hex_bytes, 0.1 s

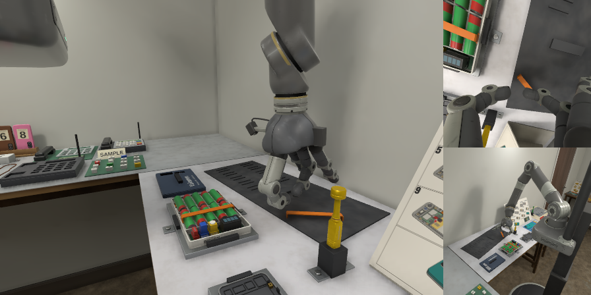R 133 216 435, 5 100 4, 75 -7 66, 21, tips 0 -24 158, 30 122 159, 0 21 160, -30 123 159. Camera 270, -1 24 97, 100 3 0

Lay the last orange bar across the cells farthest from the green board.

7A88688077FA81164FDD4800800800800800800800800800800800800
